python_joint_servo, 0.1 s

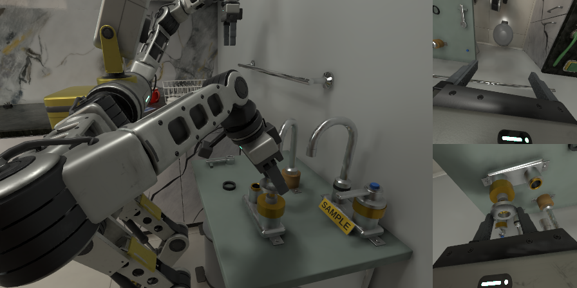R joints 118 87 -101 135 -98 79 -136, 387 -310 126, 50 4 -86, -8 100 0, 51. L joints -25 147 53 68 -45 114 -153, 406 268 387, 0 0 -100, 0 100 0, 110. Torso joints 324. Base. Camera 212 -699 379, 13 91 -39, 99 -15 -1
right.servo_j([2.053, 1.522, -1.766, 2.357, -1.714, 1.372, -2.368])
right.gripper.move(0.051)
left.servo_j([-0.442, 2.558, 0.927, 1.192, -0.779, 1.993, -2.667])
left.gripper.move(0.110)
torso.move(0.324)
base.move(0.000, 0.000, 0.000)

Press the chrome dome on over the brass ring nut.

right.servo_j([2.044, 1.522, -1.771, 2.360, -1.724, 1.364, -2.363])
right.gripper.move(0.041)
